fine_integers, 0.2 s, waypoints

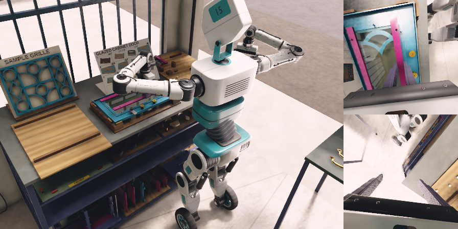R 261 -421 167, 0 0 -100, 84 54 0, 127. L 409 255 100, 0 0 -100, -100 -8 0, 21. Base. Camera -886 1020 1123, 63 -47 -61, -57 -82 4
26130,-42077,16700,15064,27551,19,12713,40919,25493,10027,23034,-21330,2,2108,0,0,0

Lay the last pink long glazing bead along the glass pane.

26069,-42049,16642,15063,27558,8,12713,40914,25434,9321,23170,-21218,-17,0,2,3,1
